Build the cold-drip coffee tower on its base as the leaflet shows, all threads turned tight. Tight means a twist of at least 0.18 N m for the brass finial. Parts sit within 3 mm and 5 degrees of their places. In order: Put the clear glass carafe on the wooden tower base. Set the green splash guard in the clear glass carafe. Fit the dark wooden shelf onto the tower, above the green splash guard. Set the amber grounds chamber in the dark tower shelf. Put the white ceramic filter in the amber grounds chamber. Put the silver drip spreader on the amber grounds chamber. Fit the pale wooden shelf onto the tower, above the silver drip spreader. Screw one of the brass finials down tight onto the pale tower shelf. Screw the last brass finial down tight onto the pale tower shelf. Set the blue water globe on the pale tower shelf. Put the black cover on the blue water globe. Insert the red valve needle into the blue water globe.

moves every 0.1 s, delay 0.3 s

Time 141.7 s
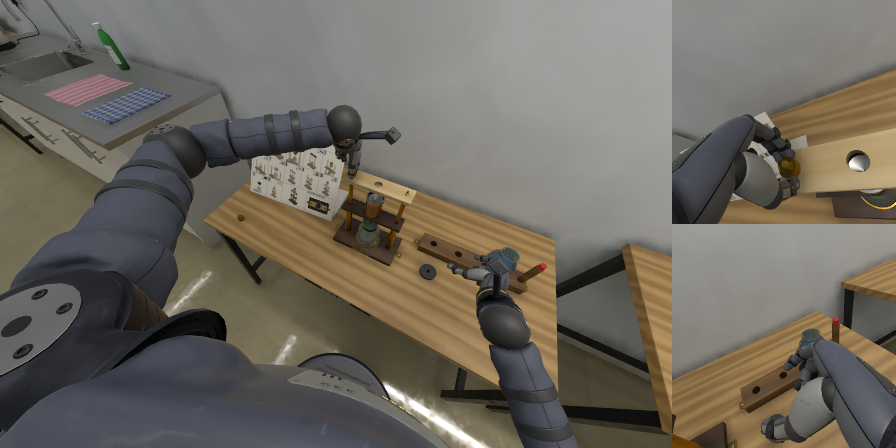C552 R586633321476564573595500531046t515505624i515588626m506544574r490540566l478539560e585623201 L511607382502600500482500402021t515474624i524438626m506436625r490460566l479461559e427560337

L501499499500520500500t500475491i498515495m500512495r500500497l501499498
L501499499500520500500t499472489i498517494m500512494l500500498
L501499499500520500500t498469487i497519493m500514494r500500497l500500498
L501499499500520500500l500500498
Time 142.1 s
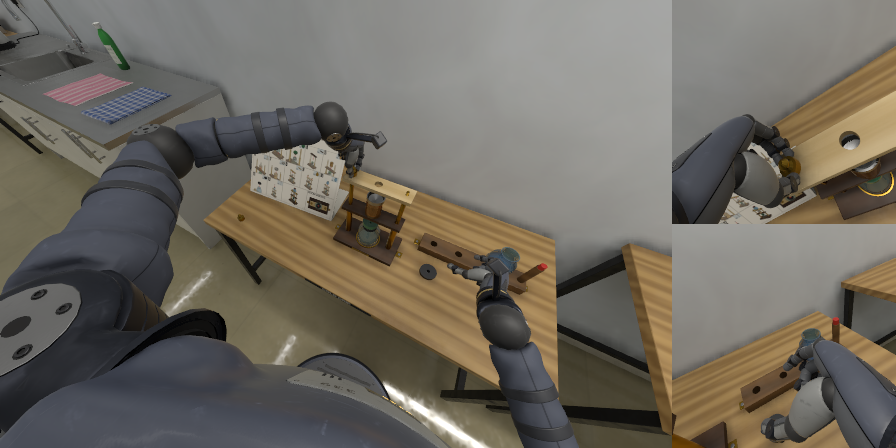C552 R586633321476564573595500531046t515505624i515588626m506544574r490540566l478539560e586623201 L511607382501600499454500411017t518471624i524437625m505440624r490460563l479461556e422559335

L501499499500520499500t496470487r500499497l500499498
L501500499500520499500t495470487l500499498
L501500499500517500500e500499500
Lt492471487r500499498l500499498
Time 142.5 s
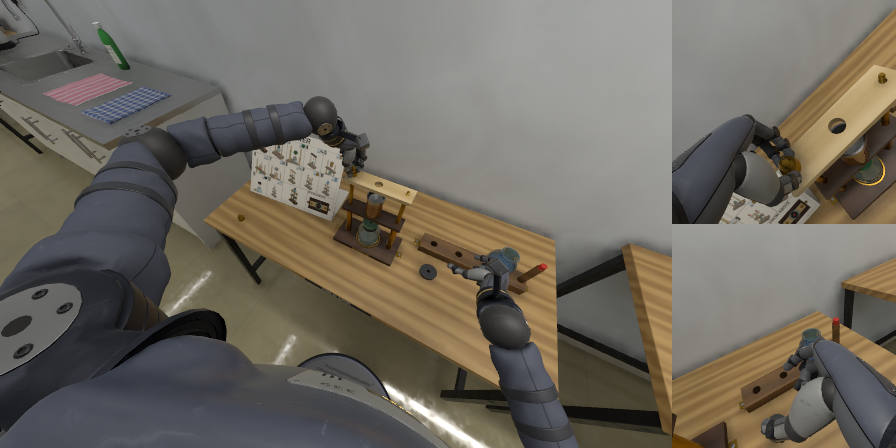C552 R586633321476564573595500531046t515505624i515588626m506544574r490540566l478539560e586623201 L511607382501600499428500431015t521469624i523437625m504441625r490460559l479460554e419559334

L501499498499503500500
Lt490471487r499499499
hold
L500499499500500500500t489471487m502512493r499498500
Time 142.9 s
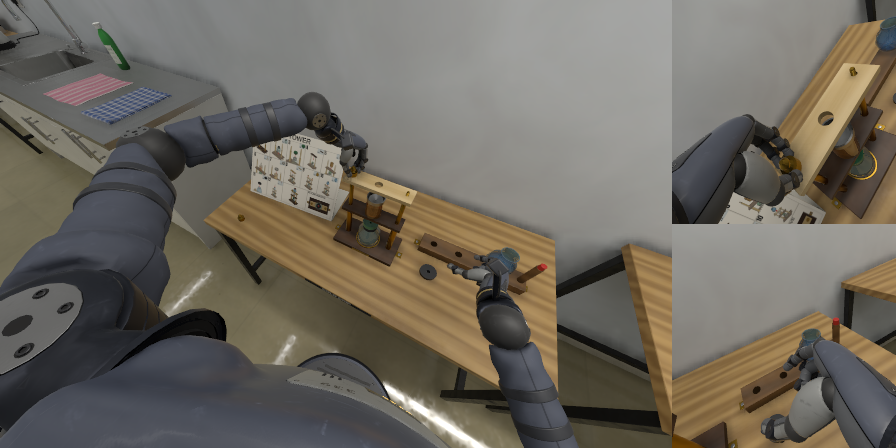C552 R586633321476564573595500531046t515505624i515588626m506544574r490540566l478539560e586623200 L511607382501600499417500445014t522469623i523437625m504442624r490459557l479459552e419559334

hold
Lt488471487
hold
Lt490472488m501512494
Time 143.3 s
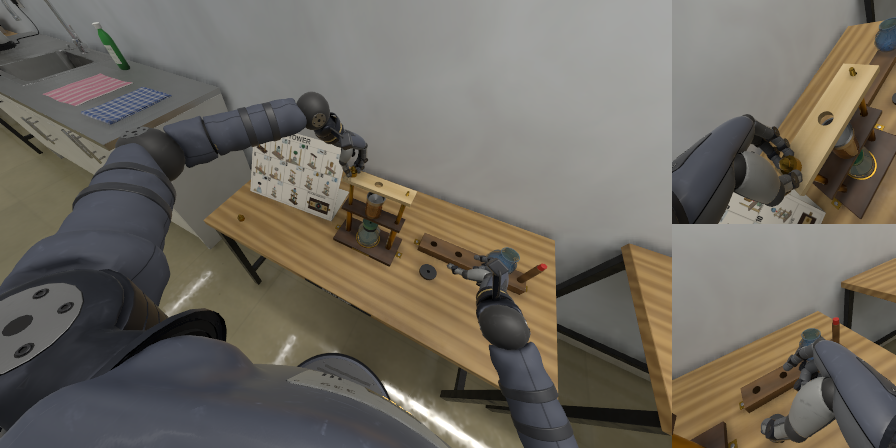C552 R586633321476564573595500531046t515505624i515588626m506544574r490540566l478539560e586623200 L511607383501600499417500445015t521469623i523436625m504442625r490457556l478458551e419559334

Lt495486495i499509497m501506497
L502500498t501500500i499500500m500501500
L502500497499501500500t501501500i500498500m500498500
Lt500502500i500497500m500497500
L502500498t500503500i500496500m500496500
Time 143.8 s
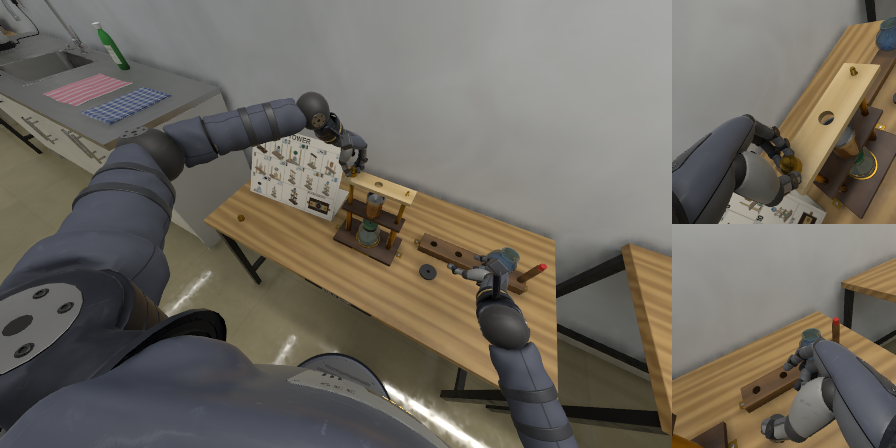C552 R586633321476564573595500531046t515505624i515588626m506544574r490540566l478539560e586623200 L511607383501600499417500445016t520470624i524436625m505441625r490457556l478458551e419559334

Lt496504500m501494500r500502504l500501503
Lt494501501i500505500m502499501r501503510l501503509
L499500499500500501500t495501501i500506500m502499501
L499500500m501500500r500501506
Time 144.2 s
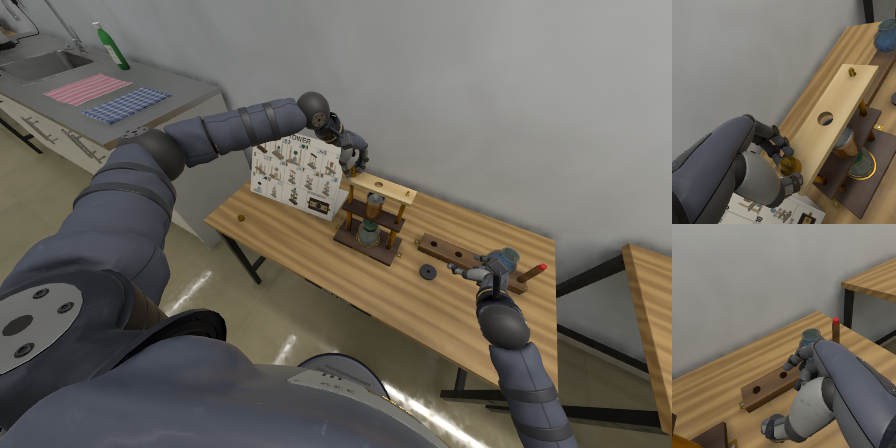C552 R586633321476564573595500531046t515505624i515588626m506544574r490540566l478539560e586623200 L512607382501600499416500445022t521472624i524433626m505438625r490457556l478458551e419559334

Li500506500
Li500506500
Lt499497499i500502499m500501499
L499500500500504500500t501483496i498507497m499507498r500500498l500499499
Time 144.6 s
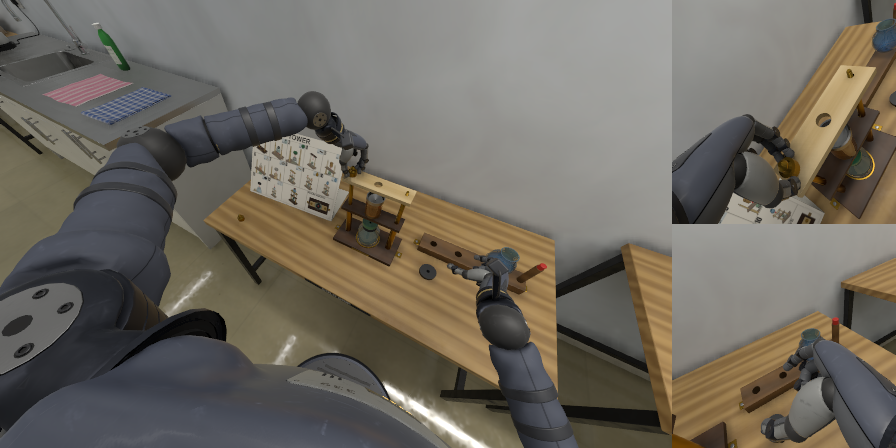C552 R586633321476564573595500531046t515505624i515588626m506544574r490540566l478539560e586623201 L512607382501600498416500446024t516475625i524437626m507435626r490460566l479461559e419559334

L499500500500511500500t502471490i497513494m499513495r500500497l500500497
L499500500500516499500t502474491l501500497
L500500501500517499500t501474490i498515494m500512495r500500497l501500497
L500500500500517500500t500476492i498514495m500510496r500500497l501499497
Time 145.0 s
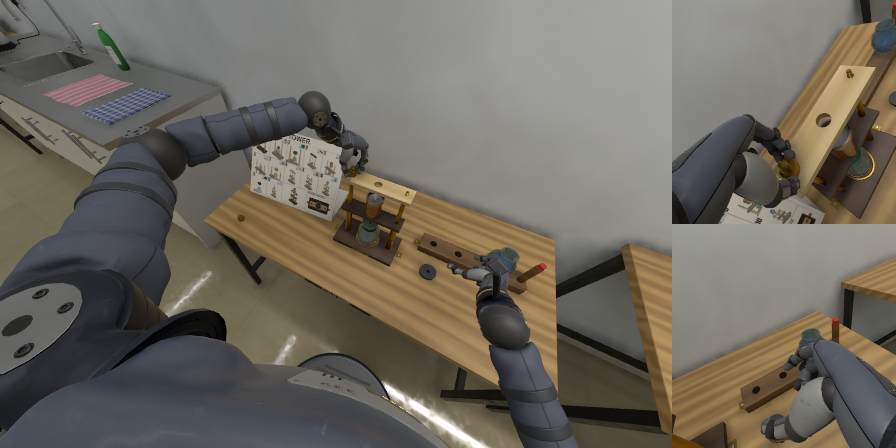C552 R586633321476564573595500531046t515505624i515588626m506544574r490540566l478539560e585623201 L512607382500600498415499447020t515472624i524439626m506436625r490460566l479461560e419559334

L500500500500517500500t498473489i498516494m500511495
L500500499500517500500t497470487i497518493m499512494r500500497l500500498
L500500499500517500500t495468486i497519492m499512494l500500498
L500500499500513500500m500512494r500499497l500500498
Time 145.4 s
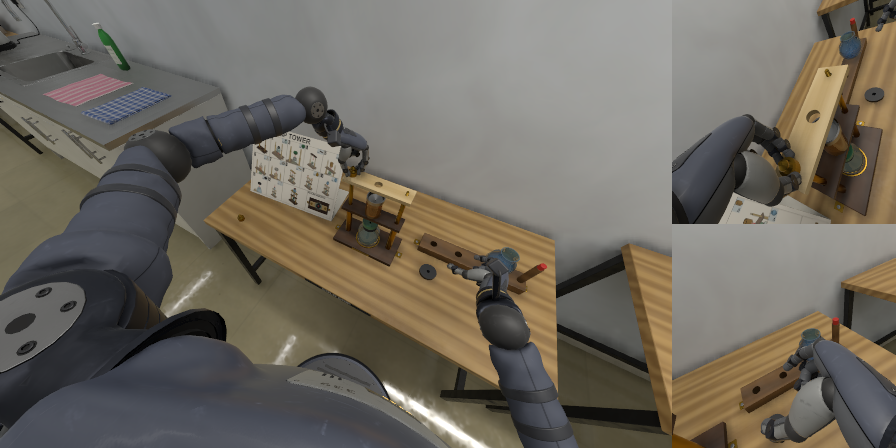C552 R586633321476564573595500531046t515505624i515588626m506544574r490540566l478539560e585623201 L512607382501600498405500469017t520470624i524438625m506439624r490460562l479461556e421561335

L500499499500507500500t492469486l500499498
hold
Lt490470486r500499498l500499499
Lt492471488i497519493m500511495
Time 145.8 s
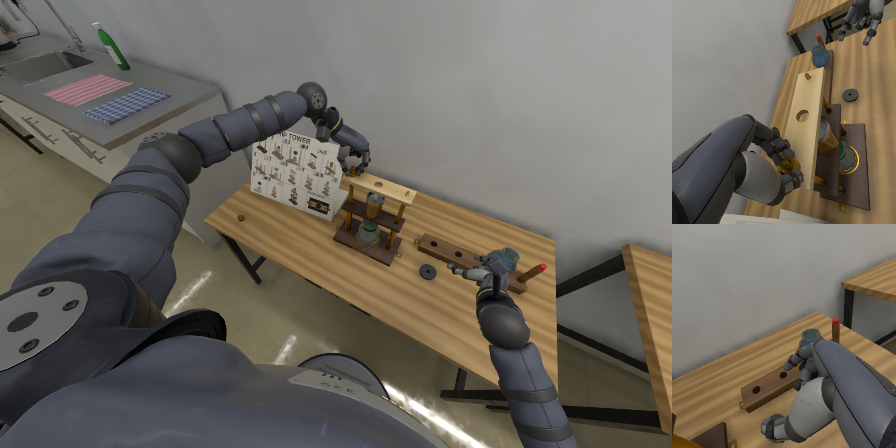C552 R586633321476564573595500531046t515505624i515588626m506544574r490540566l478539560e585623201 L512607382500600498400500491015t523469624i524437626m505440624r490460559l479460553e425563336

Lt495486496i499509497m500506498r500500499
Lt501500500i500499500m501500500r500501501
L500500499t500502500i500498500m500498500
R500500499 Lt500503500i500497500m500497500r500500501
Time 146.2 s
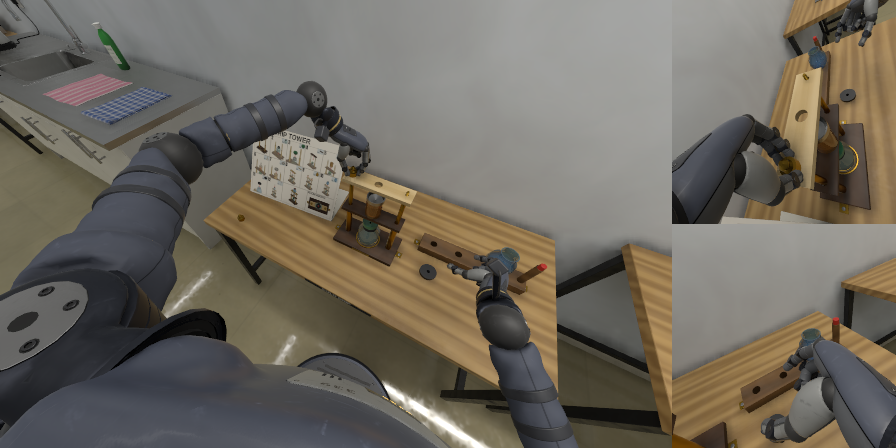C552 R586633321476564573595500531046t515505624i515588626m506544574r490540566l478539560e585623200 L512607382500600498400500492016t523470624i524437626m505440624r490459557l478459552e425563336

Lt499503500i500497500m500496500
Lt497508500i500492500m500491500r500500502l500501502
L500492500t495507501m501489501r500501504l500501503
L500480501t494502501i500498500m501496501e500487502
L495471502501498500500t495504500i500496500m501495501r500500506l501501505
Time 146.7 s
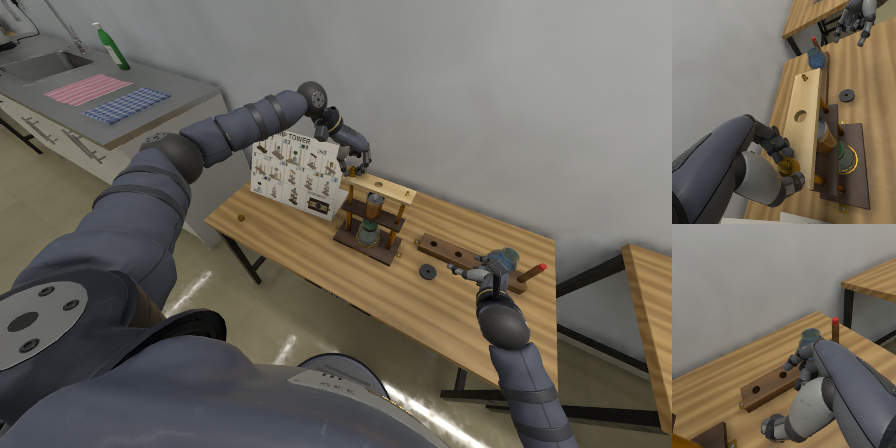C552 R586634321476564573595500531046t515505624i515588626m506544574r490540566l478539560e585623200 L512607382500600498400500493022t523473624i524434626m505436624r490459558l478459552e425563336

L487470503501495501500r500499504
L475473506501490501500r500499503l500500504
L464476509501486500500t499502500r500500502l500500502
L457483510502484500500
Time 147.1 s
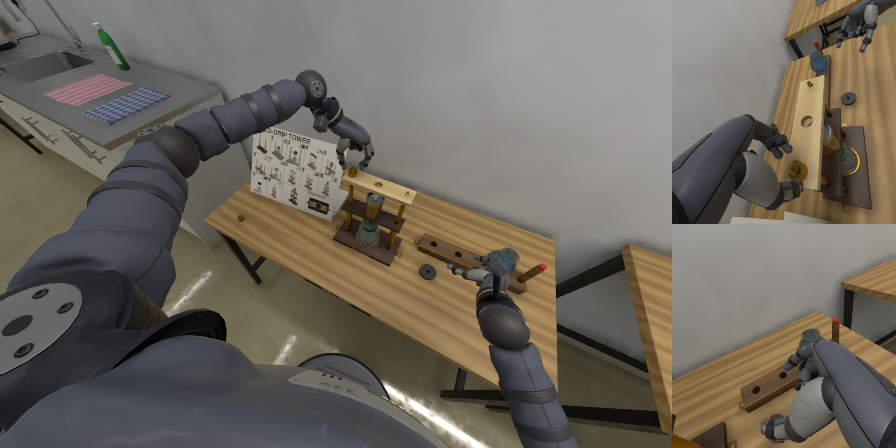C552 R586634321476564573595500531046t515505624i515588626m506544574r490540566l478539560e585623200 L511600382500600498400500492035t517478625i524428626m506428625r490460562l478460555e424559336

L455493509502483500500
L456505507501482500500
L457516505500482500500e467499480
L457524504499482500500
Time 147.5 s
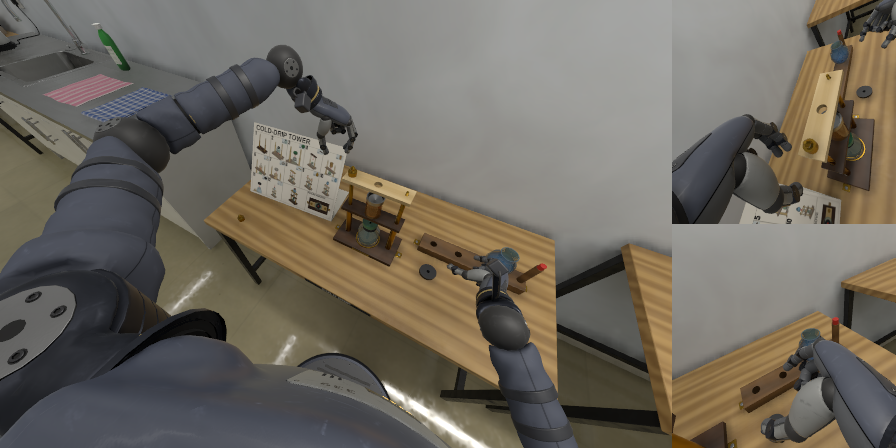C552 R586634321476564573595500531046t515505624i515588626m506544574r490540566l478539560e585623200 L497590386500600501404500473042t516482624i524425626m506425626r491460566l479461559e413554332

L457529503499482500500
L459534501500483500500
L460536500500483499500
L462537500499484499500
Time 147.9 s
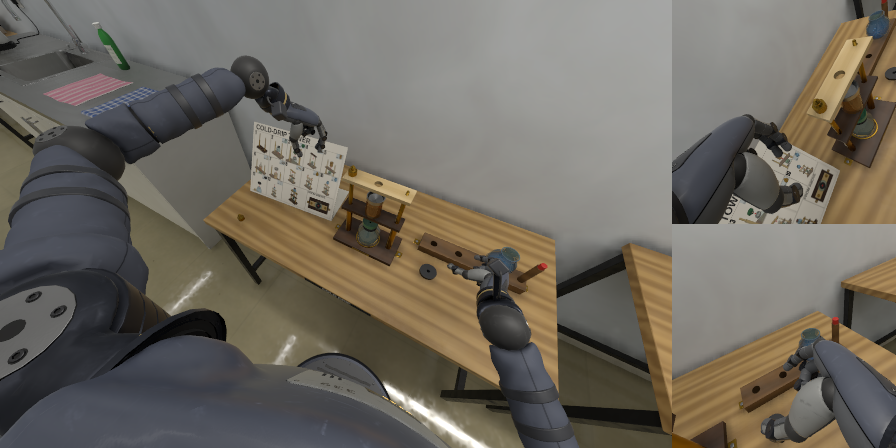C552 R586633321476564573595500531046t515505624i515588626m506544574r490540566l478539560e586623201 L476596389500600501416500446042t516482624i524425626m506425626r491460566l479461559e396554321

L463538500499484499500
L463539500500484500500
L463539501500484500500
L462538501500484499500
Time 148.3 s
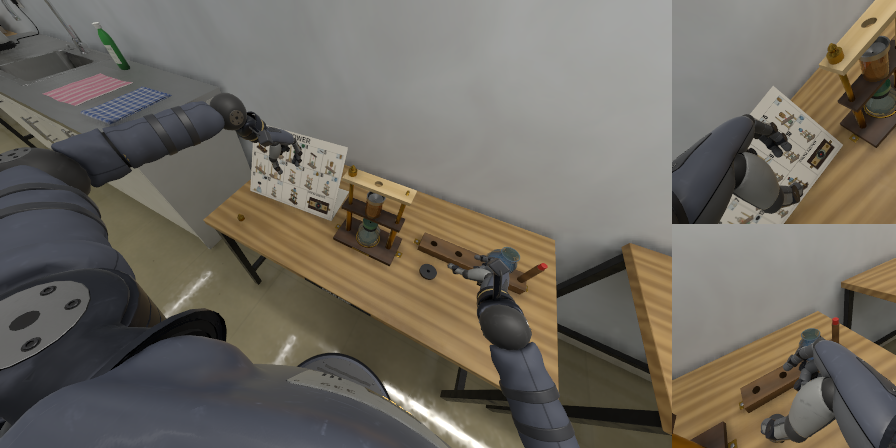C552 R586633321476564573595500531046t515505624i515588626m506544574r490540566l478539560e586623201 L461610389501600500430501429042t516482624i524425626m506425626r491460566l479461559e389556314

L462538502500484499500
L462537503500484500500
L462537504500484500500
L461536506500483500500e500505498
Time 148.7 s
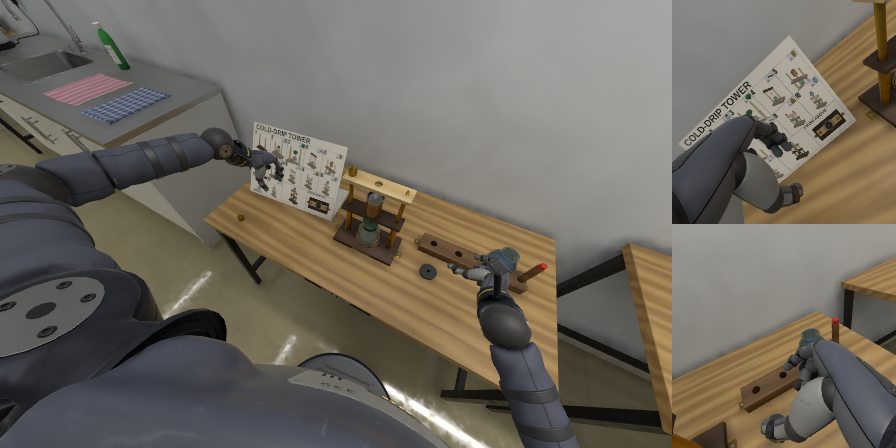C552 R586633321476564573595500531046t515505624i515588626m506544574r490540566l478539560e586623201 L445627389502600500449501414042t516482624i524425626m506425626r491460566l479461559e383558307

L461535507500483500500e503506502
L461535508500483501500
L460534510500483501500
L460533511500483502500
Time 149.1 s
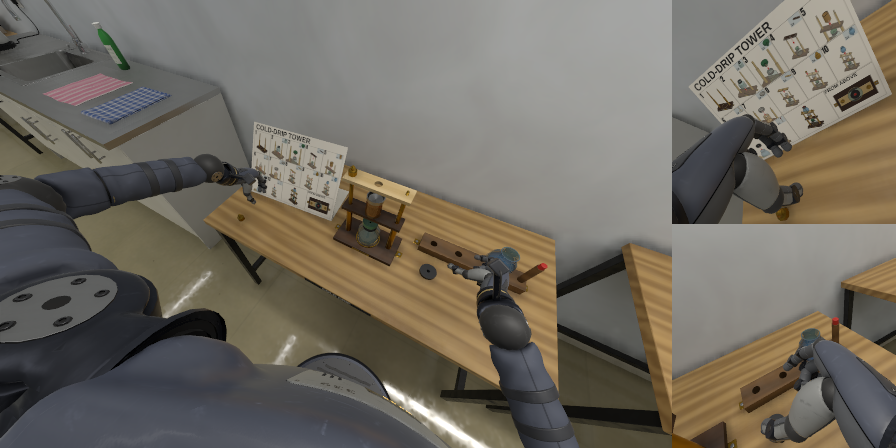C552 R586633321476564573595500531046t515505624i515588626m506544574r490540566l478539560e586623200 L428643391503600500472501404042t516482624i524425626m506425626r491460566l479461559e382561305

L462533511500483502500
L468531510500486501500
L476526508500489501500
L485519505500493501500
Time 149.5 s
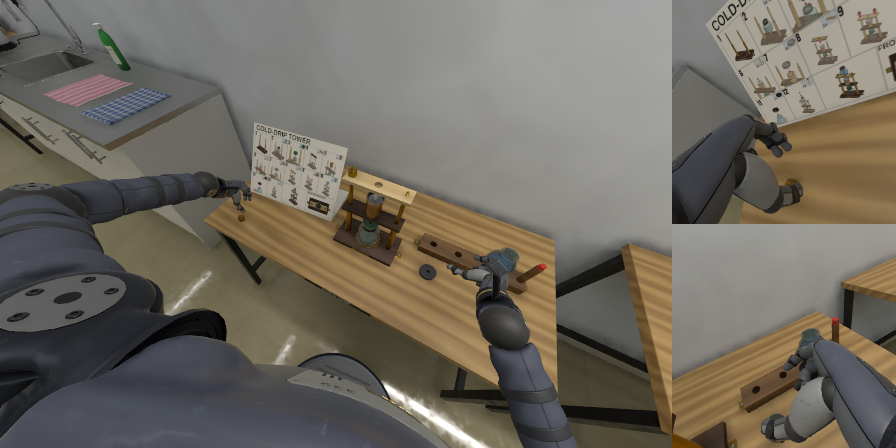C552 R586634321476564573595500531046t515505624i515588626m506544574r490540566l478539560e585623200 L410659395501600500497500400042t516482624i524425626m506425626r491460566l479461559e385567307

L492512503
L497505501500499501500
hold
L501500500
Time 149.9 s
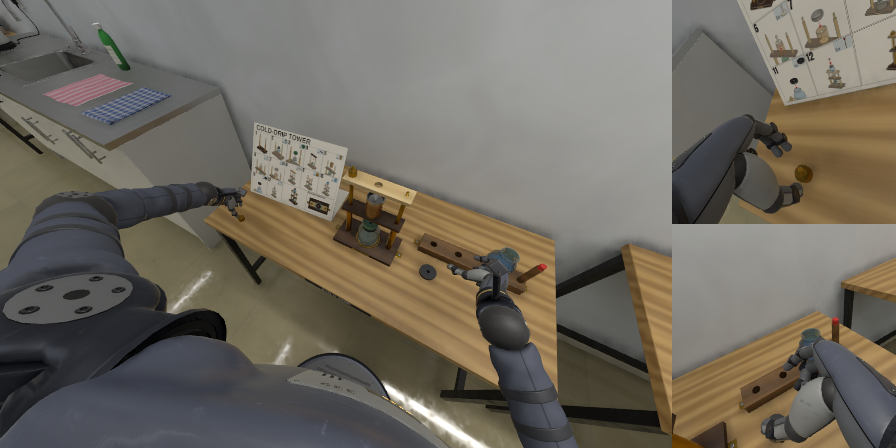C552 R586634321476564573595500531046t515505624i515588626m506544574r490540566l478539560e586623200 L400670398500600500514500401042t516482624i524425626m506425626r491460566l479461559e390574310

hold
hold
L500506500
L500516500501500499500t499498500i500502500m500501500
L501522499t499494500i500506500m500506500
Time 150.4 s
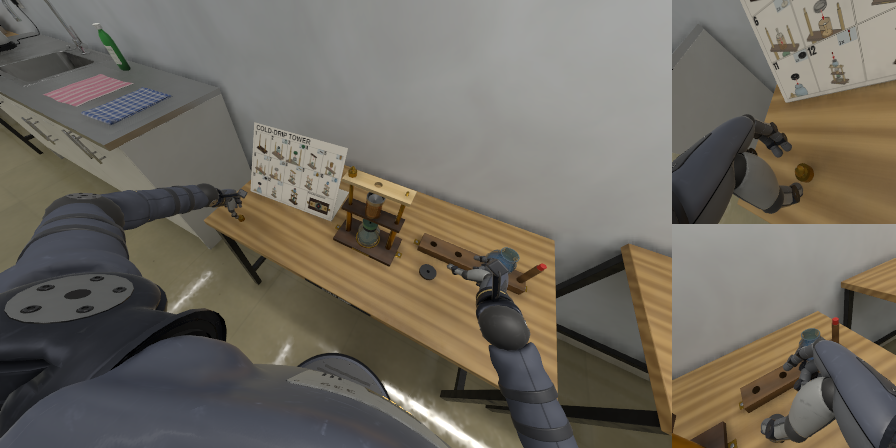C552 R586634321476564573595500531046t515505624i515588626m506544574r490540566l478539560e585623200 L399672398500600500515500401042t516482624i524425626m506425626r491460566l479461559e391575311

L501521500
L500516500t500495500i500506500m500506500
L499511500t500496500i500506500m500506500
L500506500t500496500i500506500m500506500
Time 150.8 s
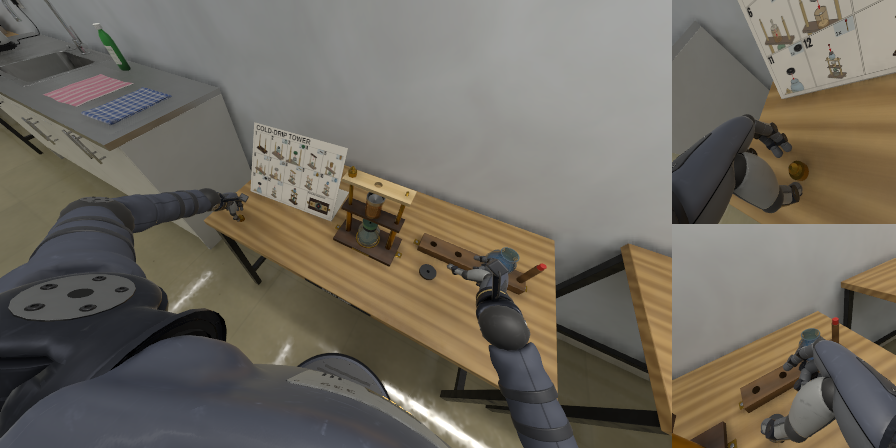C552 R586634321476564573595500531046t515505624i515588626m506544574r490540566l478539560e585623200 L399678398501600500515500401036t515479624i524428626m506428626r491460566l479461559e395581312

Lt500496500i500506500m500506500
Lt500495500i500507500m500506500
L500500500t500499500i500507500m500501500
Lt500496499i500502499m500502499
